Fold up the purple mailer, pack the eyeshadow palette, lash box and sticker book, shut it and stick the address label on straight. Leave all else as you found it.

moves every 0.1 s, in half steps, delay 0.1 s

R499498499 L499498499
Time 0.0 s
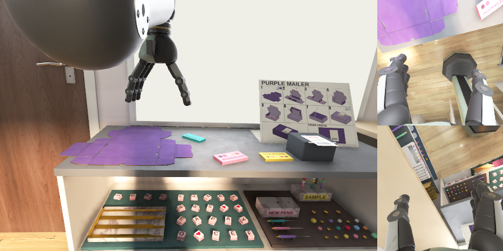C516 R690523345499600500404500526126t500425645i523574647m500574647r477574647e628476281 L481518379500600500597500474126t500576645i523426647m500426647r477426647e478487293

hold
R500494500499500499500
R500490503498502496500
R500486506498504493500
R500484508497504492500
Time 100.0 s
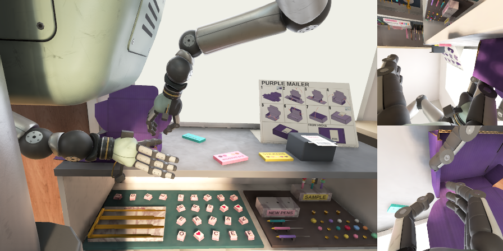C516 R476552421471589535404474487023t500479644i523520647m500520646r477519646e566463378 L484560386592520534467496594126t500588638i523413641m500414641r477413641e352508359

R517504499
R511510500
R506512500
R501514499
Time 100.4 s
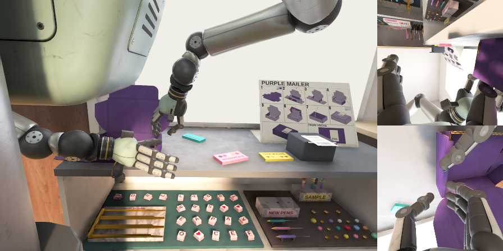C516 R480553421470589535405473486023t500478645i523520647m500520646r477520647e569464376 L484560386592520534467496594126t500588638i523413641m500414641r477413641e352508359

R500514500
R500514500
R501518499 Lt500499501
R501520499 L497506494
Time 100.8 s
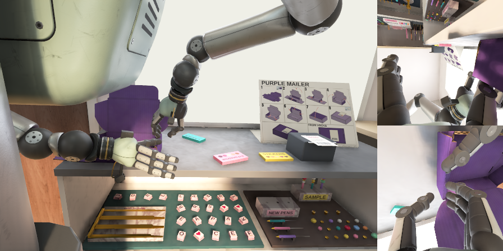C516 R480555421470589535405473486023t500478645i523520646m500520646r477520647e569465375 L484560386592520534467496594126t500589638i523413641m500414641r477413640e352508359

R501522499 L497494494t500499501
R504524498i500501503 L497482497
R504526498 L499470499
Ri500501504 L500466500
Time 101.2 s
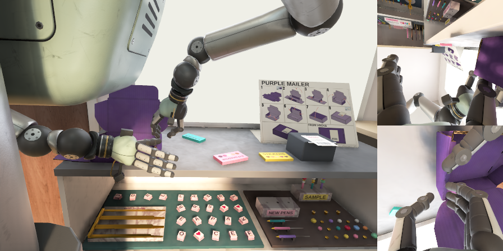C516 R480556422468588535405471486023t500478645i523520644m500520646r477520647e569466375 L484558385592521533467498594126t500589638i523413641m500414641r477413640e351507359

L500472500
Ri500501505 L500484500
hold
Ri500501505
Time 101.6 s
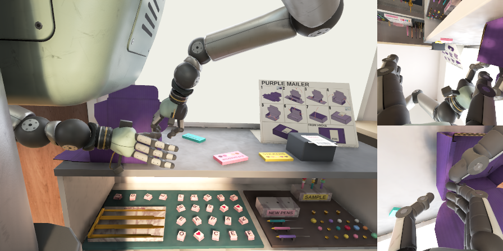C516 R480556422468588534405471486023t500478645i523520645m500520646r477520647e570466375 L484553385592521533467500594126t500588638i523413641m500414641r477413641e349505360

R503524497 L499500501
hold
Ri500502504
L499500501
L497500503
hold
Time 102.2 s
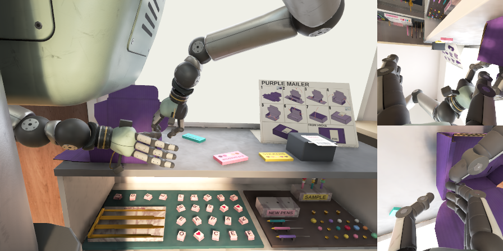C516 R480556422468588534405471486023t500478645i523520646m500520646r477520647e570466375 L484553385592521533467500594126t500588638i523413641m500414641r477413641e349505360

hold
hold
R504504498t500497500i500506504m500503500r500502500 L473494508486488509500t500484506i500515506m500512506r500515506
R510482498505498494500t500494500i500510504m500506501r500506500e501482501 L444486516471474519500t500481506i500518506m500516506r500518506e459456497
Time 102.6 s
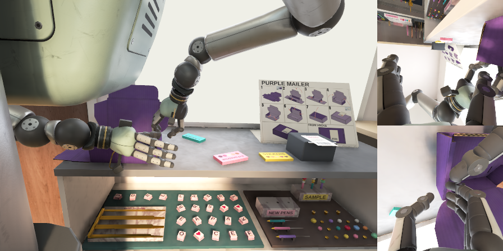C516 R480555421468588534405471486024t500478645i523520647m500520646r477520647e570466375 L483553386592522533466501594126t500588639i523414641m500414641r477413641e349505360

R513462495514480497500i500510502m500506501 L427480519461466527500t500480505i500519505m500517505r500519505e453438500
R518452492521462498500i500503498m500504500 L423478518457464531500t500493501i500510501m500513501r500510501
R525464491524450501500i500499497 L427478517459464530500t500503501i500508500m500509500r500508500
R527482492524446501500i500497497 L433482519460466528500i500508500m500508500r500508500
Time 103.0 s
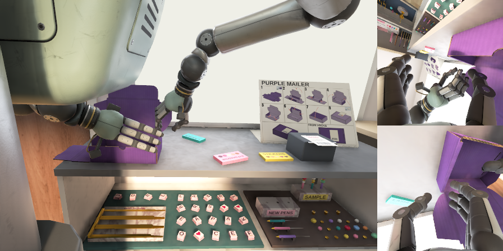C516 R483548421463586536409475466035t500473645i523528649m500526647r477526647e575462371 L467549391574550544441517579117t500569645i523435647m500434647r477434647e339493359

R524490495524446501500 L444488525461466527500t500501500i500509500m500509500r500509500
R520492496524448501500 L457494528464468527500t500495500i500510500m500510500r500510500
R521494495524448501500 L466496531464468527500t500491500i500504500m500505500r500505500e566420578
R524492495526444502500 L470500535459464530500t500490500i500504500m500505500r500505500e591414585
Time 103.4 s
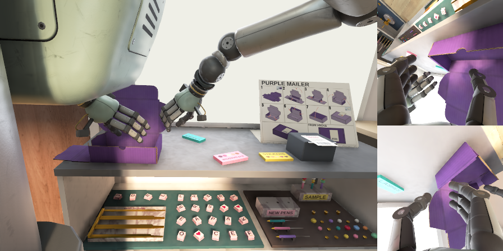C516 R488546420449579533430485430036t500473645i523526647m500526647r477526647e585462360 L456548396552574542421523557108t500570645i523446647m500445646r477445647e341477368

R527490495528438502500 L474502539453460533500t500489500i500504500m500504500r500504500
R528490499530432503500e512490481 L477502545450456536500t500488500m500504500
R526490508528432505500 L480502545449456537500t500492500i500500499m500501500r500501500
R524492527522438512500 L480506542449456537500t500494500i500504500m500505500r500505500e620446544
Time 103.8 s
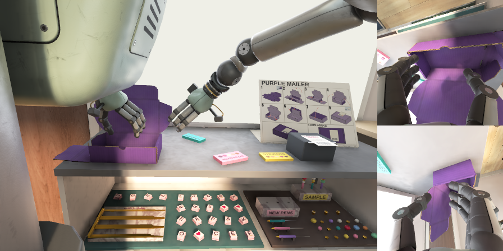C516 R494543420433571519477504403036t500473645i523526647m500526647r477526647e589461353 L449549406518596521403514519090t500557646i523449647m500449646r477449647e366460385

R520498549511446518500 L483506539452458534500t500501499i500501500m500501500r500501500e617436533
R511502573494468521500 L490500526470474521500t500499499e580456517
R500504591480488525500 L497496509488490508500t500498500m500499500r500499500e533486506
R492504594474498525500 L494500497499498501500t500496500i500499500m500499500r500499500
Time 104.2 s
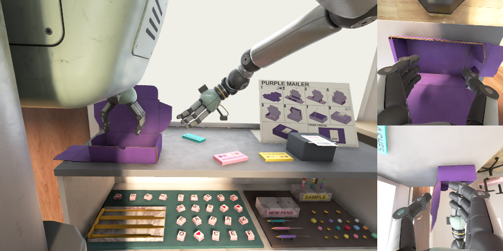C516 R498544432421561501501503400036t500473645i523526647m500526647r477526647e583462362 L447549411500600500400500498087t500555645i523451647m500451646r477451647e381451389

R489506591474500522500 L496500496
R478504567484502515500
R469504539493502507500
R478500518
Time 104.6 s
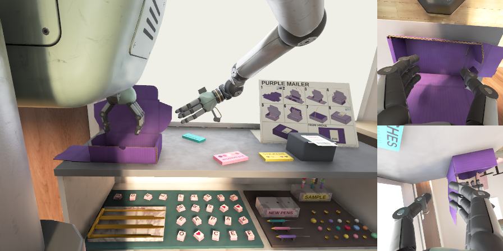C516 R494545449413549492503488401036t500473645i523526647m500526647r477526647e565471378 L446549411500600500400500497085t500552645i523450647m500450647r477451647e382451389

hold
hold
hold
hold
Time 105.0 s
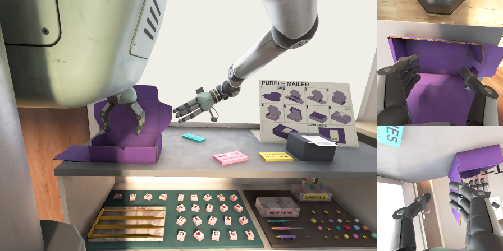C516 R492545451413548492502488401036t500473645i523526647m500526647r477526647e561472380 L447549411500600500400500497084t500552645i523450647m500450647r477451647e382451389

hold
R497498497 L498498496
L497498494
hold
hold
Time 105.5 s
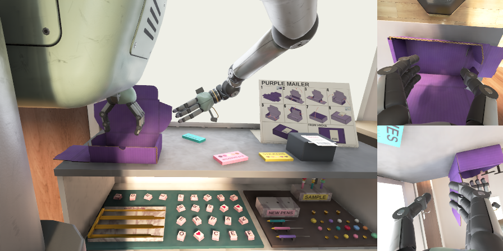C516 R492545451413548492502488401036t500473645i523526647m500526647r477526647e561472380 L446549411500600500400500497084t500552645i523450647m500450647r477451647e382451389

hold
R497500497499500499500 L497532500e509508503
R496500496496500499500 L493566502e512528505
R494500497494502500500 L492584503500502500500
R490502496496502502500 L492586503
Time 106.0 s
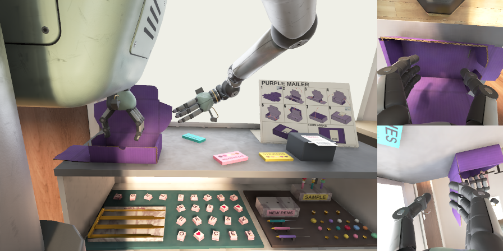C516 R492545451413548491502486401036t500473645i523526647m500526647r477526647e560471381 L446558411500600500400500498084t500552645i523450647m500450646r477451647e384456390

R477504489497502509500 L494570500
R467498486499504518500 L499544499
R473496467501508517500 L500520497
R486492451500514508500
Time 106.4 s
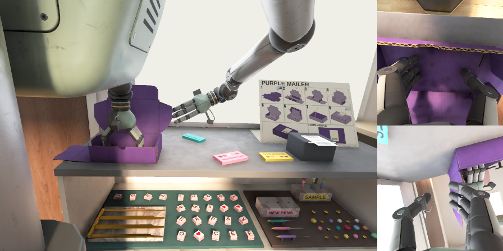C516 R486546449409541492501484401036t500473645i523526647m500526647r477526647e563477378 L445571412500600500400500498083t500552645i523451646m500451646r477451646e384463390

R493490446501528501500
R491492448501544496500 Lr500498501
R487492452503554491500e583506411 Lm500498501
R480490460501554490500e560500430 Le513504501
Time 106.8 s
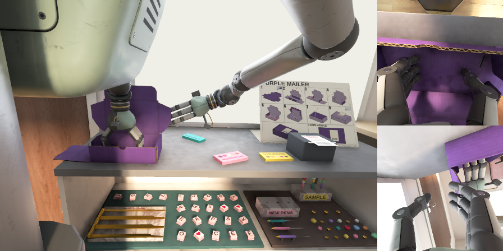C516 R485545439409540511481485403034t500473645i523526647m500524646r477526647e577479364 L445571412501600500400501498084t500552645i523451646m500451646r477451646e384463390

R462488473500526497500 Lt500499500i500498501
R449492488500492503500 Lr500497500
R442500495499464507500m500502500r500502500 Lm500497500r500496500
R439502498500448508500 Lt500499500
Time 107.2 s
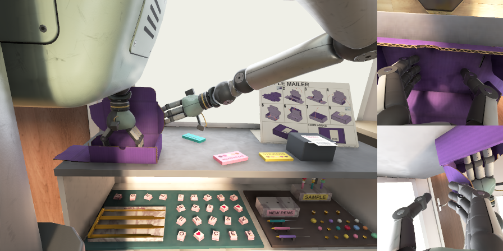C516 R480543434414543528463486408035t500473645i523526647m500525646r477522646e584480357 L445571412501600501400501498083t500552645i523451647m500451647r477451647e384462390

R438500499499448507500r500508501 Li500495500m500495500
R439500501499456504500m500505502r500510502 Li500492500m500495500
R455500499500474503500m500507503r500511502 Li500490500
Rm500508503r500512502 Li500490500m500496500
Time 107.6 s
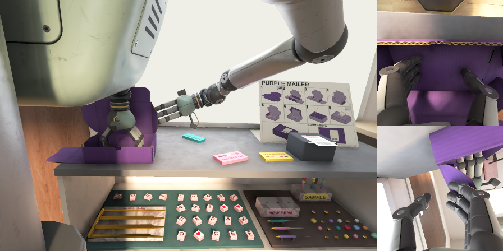C516 R470543435407538496497484401031t500473645i523525646m500522645r477520645e570480372 L445571412501600500400501498084t500552645i523455646m500451647r477450647e383462390

Rm500508502 Li500492500
R485500489i500502501m500508502r500511502 Lt500498500i500494500r500497500
Rm500509502r500512502
Lt500498500
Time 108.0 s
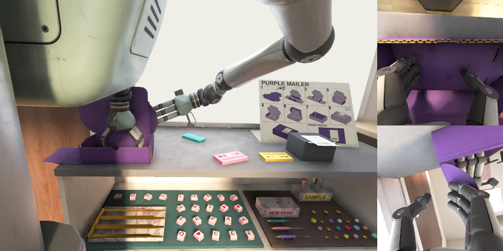C516 R469543435407537493501484401033t500473645i523525646m500524646r477523646e567480374 L445571412501600500400501498086t500553645i523447646m500449646r477450647e383462390

Rr500511501 Li500499500
R486500492500498500500t500504500i500497500m500500501r500501501 Li500500501
Rt500506500i500494500m500496501r500496500 Li500501500
R486500492499500499500r500495500 Lt500497501i500502501m500498501
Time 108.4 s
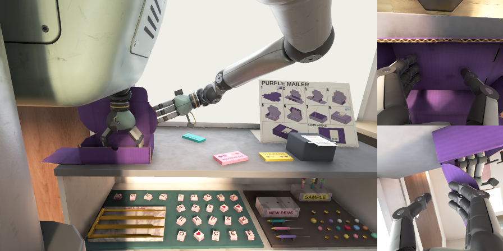C516 R469543435407537493501484401033t500473645i523526647m500524646r477525647e567480374 L445571412501600500400501499086t500552645i523446646m500449646r477450646e384462390

R484502493t500506500i500494500m500495500r500495500
R484504496500500497500t500506500i500494500m500495500r500496501 Li500503501
Rt500506500i500494500m500495500r500497501 Li500501500m500500501r500501500
R489504498498500496500t500506500i500494500m500495500r500497501 Lt500494500i500503500m500503500r500505500
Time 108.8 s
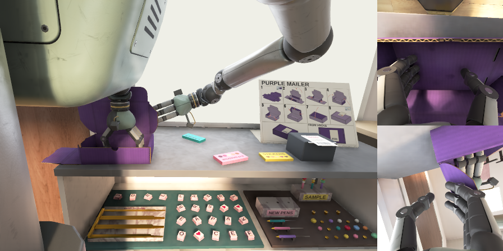C516 R468543435408537492502483401019t500480645i523518647m500517646r477515646e567480374 L445571412501600500400501498086t500553645i523447647m500449647r477448647e384462390

Rt500506499i500494499m500496500r500496500 Lt500489500i500505500m500505500r500507500
R491502497t500506499i500494499m500496500r500496500 Lt500487500i500506500m500506500r500507500
R491502497500500497500t500506500i500495500m500496501r500495500 Lt500490500r500505500
Ri500496500m500497500r500496500 Lt500494500i500504500m500503500r500502500
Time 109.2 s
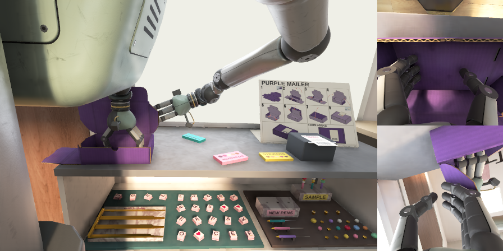C516 R467544435408538492502482402006t500486645i523511646m500510646r477510646e566480375 L445571412501600500400501499081t500549645i523448646m500451646r477452646e384462390

R493502499500500497500t500504500i500496500m500496500r500495500 Lt500498500
R493502499499500499500t500503500i500499500m500499500r500499500 Lt500501500m500501500r500499500
R494502500499500499500t500506498i500498500m500498500r500498499 Li500502501m500500501
Rt500511495i500496498m500495498r500495498 Lt500502501
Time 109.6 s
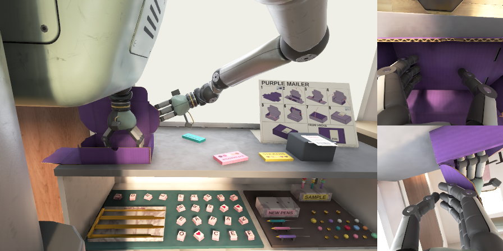C516 R466544435409540491501481402000t500491645i523506646m500506646r477506647e565480375 L445571412501600500400501498078t500547645i523449646m500451646r477453646e385462390

R496500499t500504498i500499500m500498499r500498499 Lr500498501
Rt500502499 Lt500503500m500499500
Rr500501501
Rm500499500 Lt500504500i500501500r500499500
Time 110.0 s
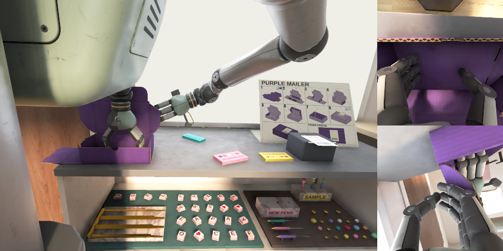C516 R466544435409540491501481402000t500492645i523504646m500506646r477503645e565480376 L445571412501600500400501498078t500547645i523449647m500452647r477452647e385462390

Rt500502499i500501500
R500500506t500501499i500502500m500500499r500501500
R512500522t500494500i500508501m500507500r500508501
R528502537500500497500t500484500i500517501m500515500r500516500
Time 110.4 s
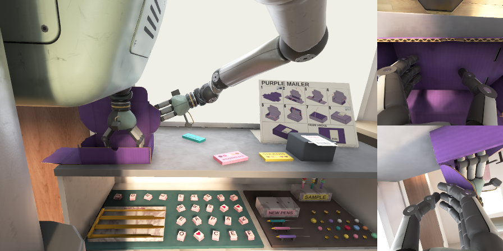C516 R467544436409540491501481402000t500492645i523505646m500507647r477504646e565480376 L446571412501600500400501498079t500547645i523449646m500451646r477452646e385462390

R544502547t500481500i500516500m500518500r500519500
R555502546503498497500i500514500r500515500 L494504497
R564502537504498496500 L491488497
R565500527503500494500 L490468496
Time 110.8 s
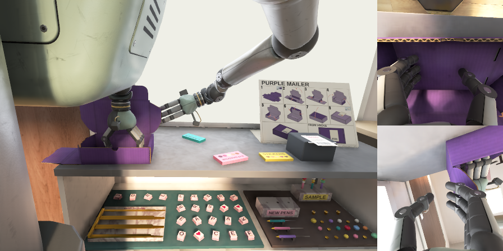C516 R478545446410542491502482402032t500475645i523523646m500524646r477523646e561477380 L445571412500600500400500498081t500549645i523449646m500451646r477451646e384462390

R560498521503500494500i500502500r500502500 L493444496t500502500r500499500
R543498513504500496500 L491434495
R519498506 L490434493
L491438492
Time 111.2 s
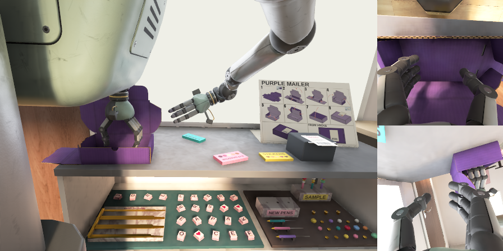C516 R489546450411545492501484401036t500472645i523526646m500526646r477526647e561475380 L443559412500600500400500498083t500551645i523450647m500451646r477450646e380454389

L491448492e488462495
L493462493e493472496
R500498497 L496480496
hold
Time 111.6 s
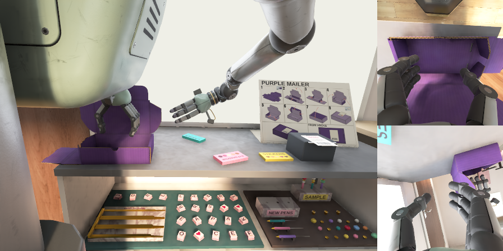C516 R489546450411545492501484401036t500472645i523526646m500526646r477526647e560475380 L442550410500600500400500498083t500551645i523450647m500451646r477450646e378449388

hold
hold
hold
hold
R497498494
